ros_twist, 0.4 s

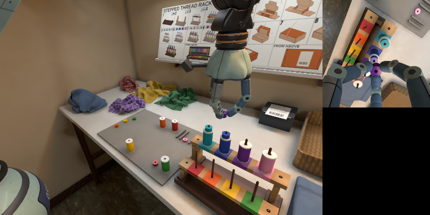R 457 -353 1027, 0 0 -100, 100 0 0, 15, tips 0 -16 146, 13 8 146, -14 8 146. Base. Camera 109 -492 1228, 62 64 -46, 69 -72 -8

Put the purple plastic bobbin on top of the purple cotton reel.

twist: {linear: {x: 0.000, y: 0.000, z: 0.000}, angular: {x: 0.00, y: 0.00, z: 0.00}}
gripper: {position: 0.000}
thumb: {thumb_x: 0.000, thumb_y: 0.000, thumb_z: 0.000}
index: {index_x: 0.000, index_y: 0.000, index_z: 0.000}
middle: {middle_x: 0.000, middle_y: 0.000, middle_z: 0.000}
cmd_vel: {linear: {x: 0.001, y: -0.003}, angular: {z: 0.000}}
